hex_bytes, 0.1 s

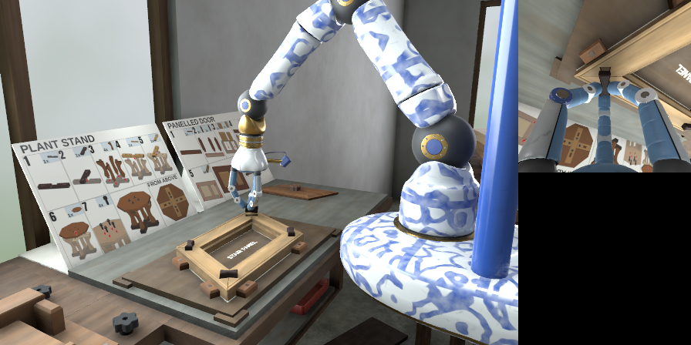R -32 328 1040, -7 100 2, -48 -2 -87, 8, tips 0 -13 146, 12 6 146, -9 5 146. Base. Camera 1209, 0 23 97, 100 1 0

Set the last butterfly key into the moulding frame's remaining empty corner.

8037FF815805814800FFF800800800800800800800800800800800800
